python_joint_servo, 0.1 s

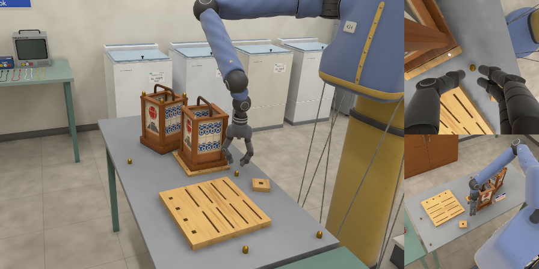R joints 87 33 -126 115 -56 -17 22, 576 -157 878, 0 0 -100, -83 56 0, 26, tips 0 -25 177, 15 24 178, -15 23 178. Torso joints 917. Base. Camera 1362 958 1620, -43 -80 -42, -89 46 4
arm.servo_j([1.515, 0.572, -2.196, 2.004, -0.976, -0.305, 0.379])
arm.gripper.move(0.026)
arm.move_thumb(0.000, -0.025, 0.177)
arm.move_index(0.015, 0.024, 0.178)
arm.move_middle(-0.015, 0.023, 0.178)
torso.move(0.917)
base.move(0.000, 0.000, 0.000)

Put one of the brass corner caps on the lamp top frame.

arm.servo_j([1.504, 0.571, -2.205, 1.995, -0.958, -0.318, 0.366])
arm.move_thumb(0.000, -0.025, 0.176)
arm.move_index(0.015, 0.023, 0.178)
